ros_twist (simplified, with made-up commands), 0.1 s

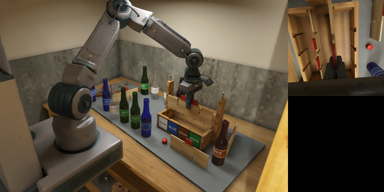R 524 -194 1015, 0 0 -100, -100 8 -1, 3. Base. Camera -243 -594 1477, 67 59 -44, 66 -75 0

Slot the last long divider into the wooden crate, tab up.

twist: {linear: {x: -0.001, y: -0.004, z: -0.043}, angular: {x: 0.00, y: 0.00, z: 0.00}}
gripper: {position: 0.000}
cmd_vel: {linear: {x: 0.000, y: 0.000}, angular: {z: 0.00}}
